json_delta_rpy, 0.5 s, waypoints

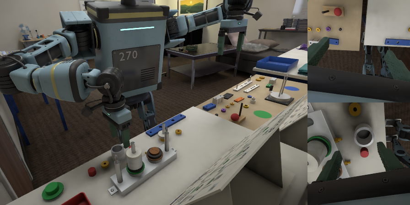R 418 -246 88, 0 1 -100, -99 -17 0, 70. L 394 298 313, 0 0 -100, 0 -100 0, 110. Base. Camera 900 -379 462, -78 44 -45, 51 86 -4

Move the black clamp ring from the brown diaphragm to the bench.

{"right": {"position": {"x": 53.1, "y": 54.5, "z": 21.4}, "rotation": {"roll": -0.1, "pitch": 0.2, "yaw": 0.0}}, "left": {"position": {"x": 0.6, "y": 0.2, "z": -0.2}}, "base": {"forward": -0.1, "left": -0.2, "turn_left": 0.0}}
